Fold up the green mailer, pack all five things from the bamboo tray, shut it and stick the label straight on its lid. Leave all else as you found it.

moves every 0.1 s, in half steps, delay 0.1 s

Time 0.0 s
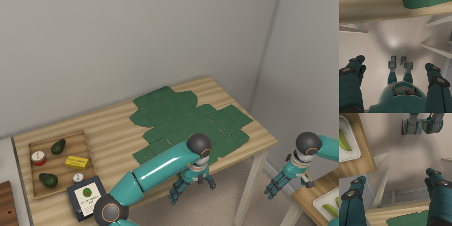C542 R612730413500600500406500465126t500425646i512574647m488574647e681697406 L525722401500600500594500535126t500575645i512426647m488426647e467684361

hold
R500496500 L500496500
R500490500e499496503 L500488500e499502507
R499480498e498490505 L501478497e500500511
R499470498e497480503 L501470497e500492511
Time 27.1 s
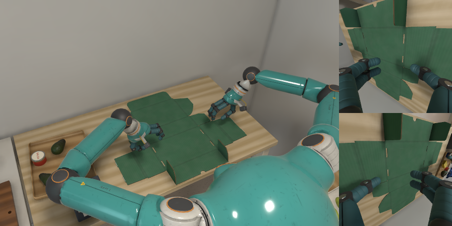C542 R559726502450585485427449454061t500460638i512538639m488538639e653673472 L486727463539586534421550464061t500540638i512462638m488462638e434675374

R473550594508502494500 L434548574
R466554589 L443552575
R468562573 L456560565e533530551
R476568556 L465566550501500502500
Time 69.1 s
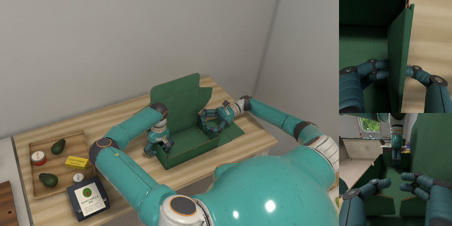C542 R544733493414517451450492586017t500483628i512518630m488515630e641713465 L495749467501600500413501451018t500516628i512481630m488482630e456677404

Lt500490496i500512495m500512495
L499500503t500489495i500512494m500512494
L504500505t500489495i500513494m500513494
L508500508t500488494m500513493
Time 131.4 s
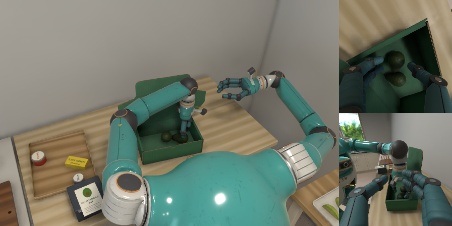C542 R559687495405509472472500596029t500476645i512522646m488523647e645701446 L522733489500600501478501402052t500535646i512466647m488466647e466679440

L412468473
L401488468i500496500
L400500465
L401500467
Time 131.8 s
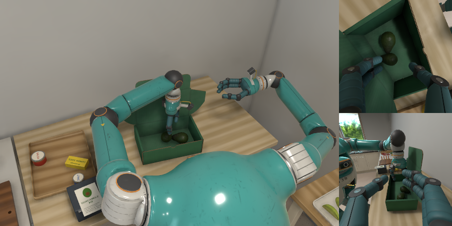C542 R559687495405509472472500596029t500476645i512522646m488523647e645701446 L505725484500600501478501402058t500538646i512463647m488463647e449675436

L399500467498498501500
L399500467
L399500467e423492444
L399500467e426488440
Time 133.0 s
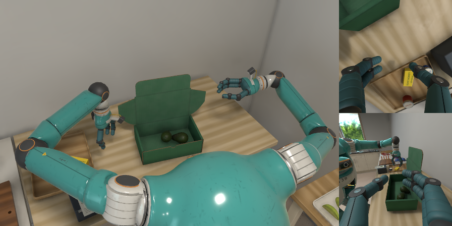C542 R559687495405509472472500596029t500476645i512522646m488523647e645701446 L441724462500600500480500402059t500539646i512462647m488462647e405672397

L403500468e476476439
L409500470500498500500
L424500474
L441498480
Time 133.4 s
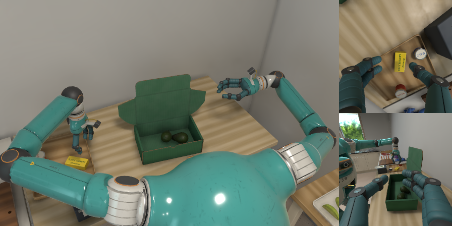C542 R559687495405509472472500596029t500476645i512522646m488523647e645701446 L418724454501600500481500402059t500539646i512462647m488462647e399667381

L467500488499500503500
hold
hold
hold
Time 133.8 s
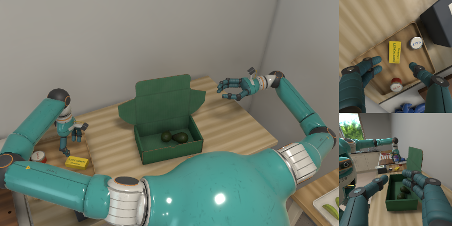C542 R559687495405509472472500596029t500476645i512522646m488523647e645701446 L412724452500600500480500402059t500539646i512462647m488462647e398667379

L501522502t500499500i500501500m500501500
L501546502t500495499i500503499m500503499
L502568504499502498500t500499500i500501500m500501500
L500578504i500501500
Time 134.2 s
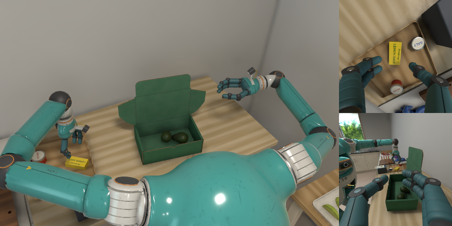C542 R559687495405509472472500596029t500476645i512522646m488523647e645701446 L412728453500600500480500402057t500537646i512463646m488463647e398669380

L499578503
L500570500
L500554500
L500538500
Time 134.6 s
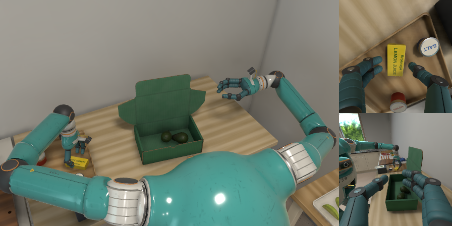C542 R559687495405509472472500596029t500476645i512522646m488523647e645701446 L412746453501600499480499402057t500537646i512464646m488463647e399677381

L500518500
hold
hold
Lt500495500i500504500m500504500
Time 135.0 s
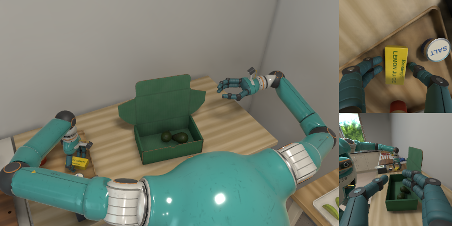C542 R559687495405509472472500596029t500476645i512522646m488523647e645701446 L412749453500600500480500402056t500537646i512464646m488464647e399678381

L500500500i500505500m500505500
Lt500495500i500505500m500505500
Lt500494500i500505500m500505500
Lt500494500i500505500m500505500
Lt500494500i500505500m500505500
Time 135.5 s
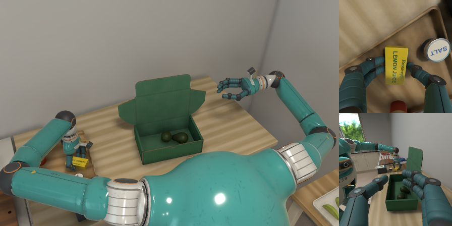C542 R559687495405509472472500596029t500476645i512522646m488523647e645701446 L412749453500600500480500402044t500530646i512470647m488469647e399678381

Lt500494500i500505500m500506500
Lt500498499i500501500m500501500
Lt500495498i500503499m500503499
Lt500491497i500506498m500506498
Lt500489497i500508498m500508498
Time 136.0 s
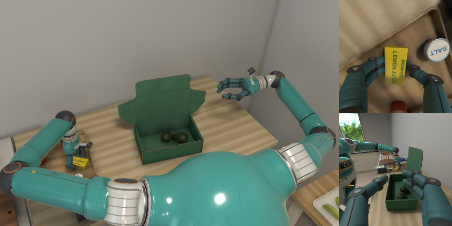C542 R559687495405509472472500596029t500476645i512522646m488523647e645701446 L412749453500600500480500402039t500528646i512472647m488472647e399678381

hold
Lm500508498
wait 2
L500472500
L501442502
L506416504500502500500e497458499
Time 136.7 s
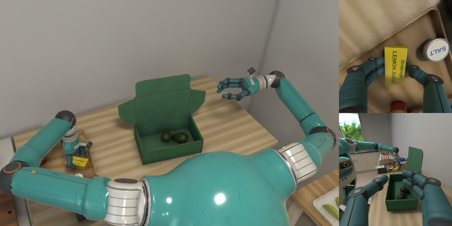C542 R559687495405509472472500596029t500476645i512522646m488523647e645701446 L412746453500600500480500402037t500526645i512472646m488473647e399676381

L516406506500504500500
L539406514500508500500
L562422523500512500500
L584448533500514500500
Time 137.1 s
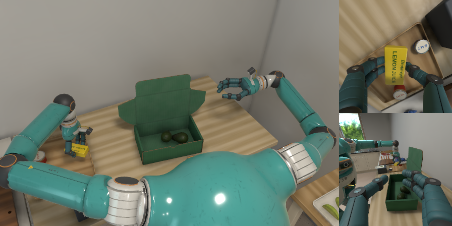C542 R559687494405509472472500596029t500476645i512522646m488523647e645701446 L416729455500600500477500403037t500526645i512472646m488473647e399670382

L595472539500514500500
L603490541500514500500
L603496541500514500500
L603500541500514500500e543508575
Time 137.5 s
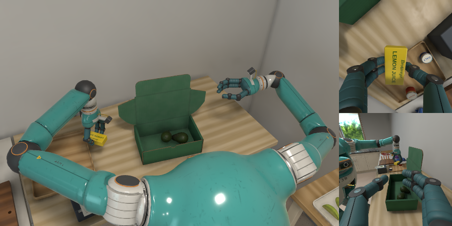C542 R559687495405509472472500596029t500476645i512522646m488523647e645701446 L436721462500600500466500406037t500526645i512472646m488473647e404671395

L605500542500514500500
L605498542500512500500
L604500540500514500500
L603500541502514499500
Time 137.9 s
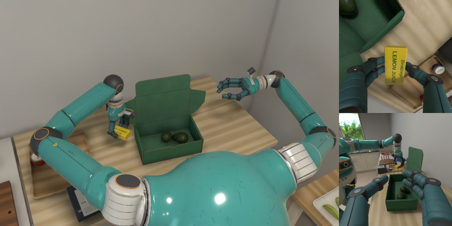C542 R559687495405509472472500596029t500476645i512522646m488523647e645701446 L461721472500600500456500410037t500526645i512472646m488473647e418673416

L603502541502514499500
L600512540500512500500
L591530535500510500500
L560564524
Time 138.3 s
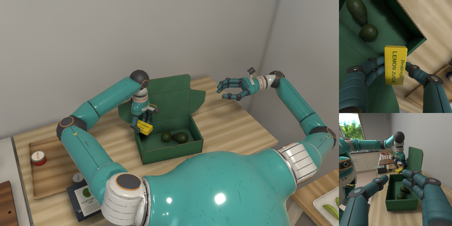C542 R559687495405509472472500596029t500476645i512522646m488523647e645701446 L480722480500600500448500414037t500526645i512472646m488473647e430675426

L529590511502502499500e524540509
L508598503
L501588502
L500566500
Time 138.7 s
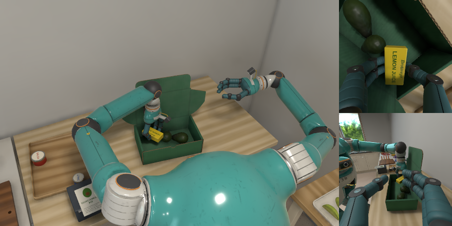C542 R559687495405509472472500596029t500476645i512522646m488523647e645701446 L488739483500600500446500416037t500526645i512472646m488473647e437682430

L500546500t500493498i500506499m500506499
L500524500t500497500i500502500m500502500
Lt500501500i500499500m500499500
Lt500502500i500498500m500498500
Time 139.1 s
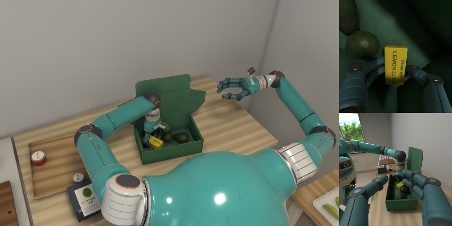C542 R559687495405509472472500596029t500476645i512522646m488523647e645701446 L488750483500600500446500416038t500527646i512472647m488472647e438688428

Lt500503500i500496500m500497500
Lt500503500i500496500m500497500
hold
Li500497500
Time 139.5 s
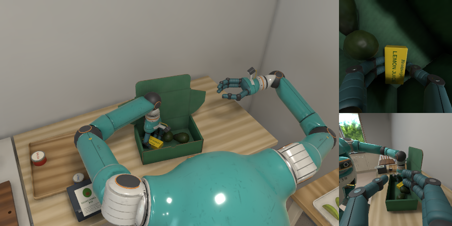C542 R559687495405509472472500596029t500476645i512522646m488523647e645701446 L488750483500600501446501416044t500530646i512469647m488469647e438688428

hold
hold
L502472499
L502442499
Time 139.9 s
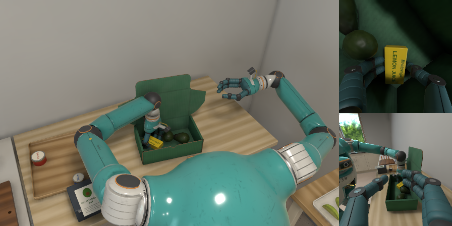C542 R559687495405509472472500596029t500476645i512522646m488523647e645701446 L488749483500600500446500416046t500531646i512467647m488468647e438687429

L499414498t500501500i500501500
L491406495t500505500i500498500m500497500
L469414479498502501500t500508500i500495500m500494500
L443436459498504501500e443462468
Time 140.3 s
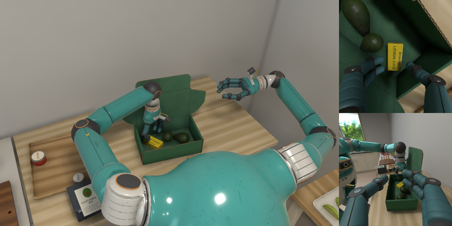C542 R559687495405509472472500596029t500476645i512522646m488523647e645701446 L487731482500600501446501416050t500534646i512466647m488467647e434678428

L423464444500508500500e423476448
L414486437499514498500e419488433
L409500435497516499500
L410498437498514501500
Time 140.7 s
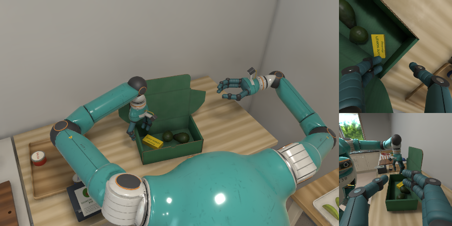C542 R559687495405509472472500596029t500476645i512522646m488523647e645701446 L473725472500600501441501419059t500539646i512462647m488463647e421675419

L411500434498514501500
L411500434498514501500
L409500435500514500500
L409500435500514500500
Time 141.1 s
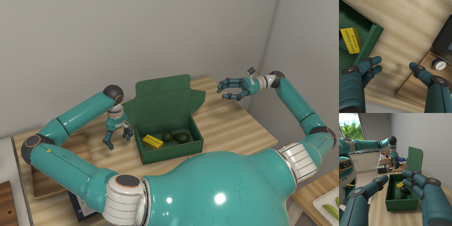C542 R559687495405509472472500596029t500476645i512522646m488523647e645701446 L454724458500600500433500426060t500539646i512462647m488463647e407673401

L408498433498514501500
L411498434498514501500
L412498438500514500500
L417500440500514500500
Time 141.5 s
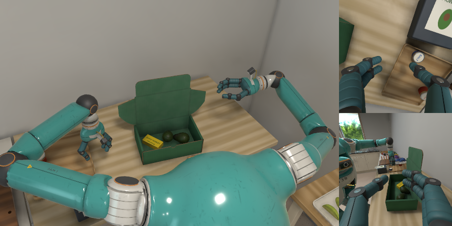C542 R559687495405509472472500596029t500476645i512522646m488523647e645701446 L434724444500600500425500434060t500539646i512462647m488463647e398667379

L430500449498512501500
L447500462498510501500
L470498480
hold
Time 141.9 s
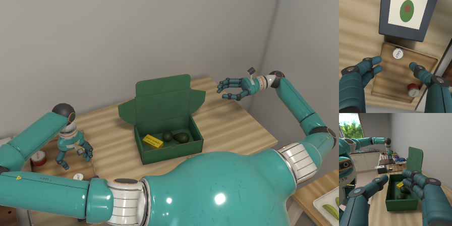C542 R559687495405509472472500596029t500476645i512522646m488523647e645701446 L418724432500600500419500441060t500539646i512462647m488463647e397658361

L500500500
L500502500
L500504500t500497500i500503500m500502500
L500522500t500495500m500503500
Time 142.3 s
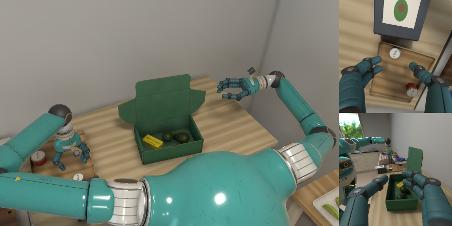C542 R559687495405509472472500596029t500476645i512522646m488523647e645701446 L418724432500600500419500441060t500539646i512462647m488463647e397658361

L502544499t500497500m500502500e499506503
L502566499t500494499i500504499m500505499e497514503
L502576499t500501500i500501500m500501500e497528508
L503582497t500501500
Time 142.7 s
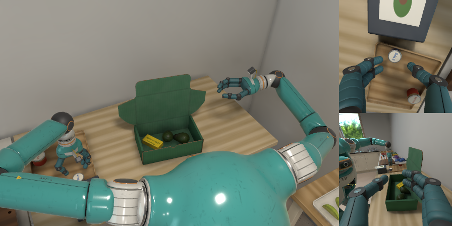C542 R559687495405509472472500596029t500476645i512522646m488523647e645701446 L418735432500600499419500441050t500534645i512466646m488466646e396660362

L500566500502498499500
L499554498t500501500m500499500
L500538500
L500520500
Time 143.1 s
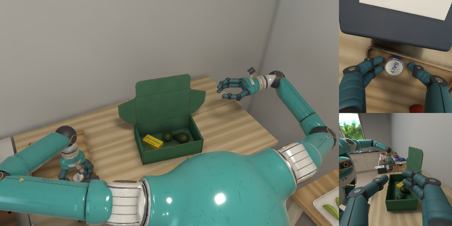C542 R559687495405509472472500596029t500476645i512522646m488523647e645701446 L418748431500600500420500440053t500536646i512465646m488466647e396667364

hold
hold
Lt500496500i500504500m500504500
Lt500495500i500505500m500505500
Lt500495500i500505500m500505500
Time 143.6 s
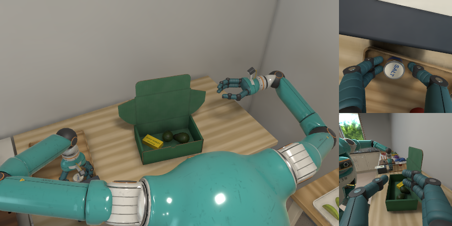C542 R559687495405509472472500596029t500476645i512522646m488523647e645701446 L418750431500600500420500440052t500535646i512466647m488466647e396668364

Lt500495500i500505500m500505500
Lt500495500i500505500m500505500
Lt500495500i500505500m500505500
Lt500495500i500505500m500505500
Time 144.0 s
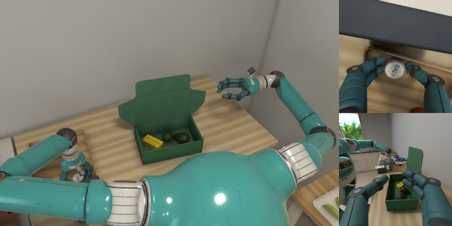C542 R559687495405509472472500596029t500476645i512522646m488523647e645701446 L418750432500600500420500440040t500529646i512472647m488472647e396668364

Lt500500499i500505500m500501500
Li500505500
Li500502500m500500499
Lt500492498i500502499m500506498
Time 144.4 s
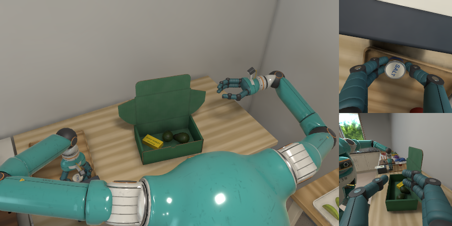C542 R559687495405509472472500596029t500476645i512522646m488523647e645701446 L418750432500600500420500440037t500528645i512477647m488473647e396668364

Lt500487497i500505498m500509498
hold
Li500507498m500510498
Li500508498
